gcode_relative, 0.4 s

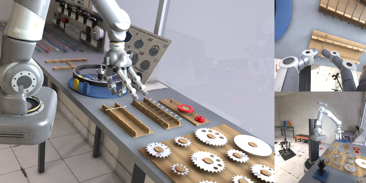R 396 233 92, 12 -7 -99, 65 -75 13, 6, tips 0 -16 176, 30 125 157, 0 13 178, -30 124 157. Base. Camera 232 -864 552, 21 90 -38, 98 -16 15

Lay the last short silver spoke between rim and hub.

G91 G1 X7.2 Y-15.7 Z-50.3 A0.0 B2.0 C-12.5 S6.0
